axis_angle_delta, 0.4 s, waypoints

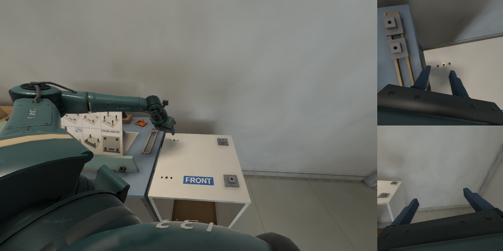R 245 -426 982, 96 24 -12, 26 -89 38, 110. L 466 411 800, 34 3 -94, 11 -99 0, 46. Base. Head 33 39. Camera 101 47 1248, 65 42 -63, 54 -84 0

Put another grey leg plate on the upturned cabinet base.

right position: 0.0 0.0 0.0
left position: 1.8 13.4 -2.0; rotation: 0.00 -0.03 1.00 23.4
base: 0.0 0.0 0.0
